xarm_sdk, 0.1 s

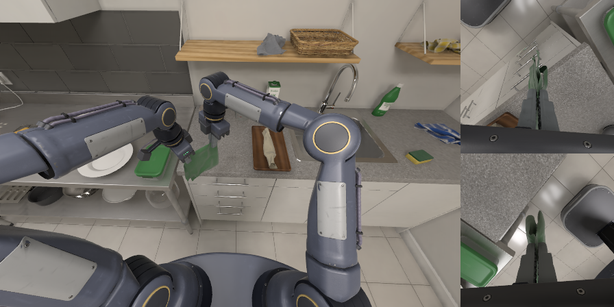R 499 93 252, 1 11 -99, -70 -71 -8, 3. L 418 174 252, 21 -9 -97, 70 71 9, 3. Base. Head 3 48. Camera 53 5 694, 67 3 -74, 5 -100 0
right.set_servo_cartesian([498.7, 93.0, 251.8, -175.1, 3.8, -44.2])
right.set_gripper_position(20)
left.set_servo_cartesian([417.6, 174.0, 252.3, 174.9, 12.0, 134.6])
left.set_gripper_position(22)
base.move(0.0, 0.0, 0.0)
head.move(3.0, 47.8)

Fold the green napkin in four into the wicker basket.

right.set_servo_cartesian([497.6, 93.0, 252.5, -175.0, 3.7, -44.3])
right.set_gripper_position(1)
left.set_servo_cartesian([416.4, 174.1, 252.8, 174.8, 12.0, 134.5])
left.set_gripper_position(11)
base.move(-0.3, 0.0, 0.0)
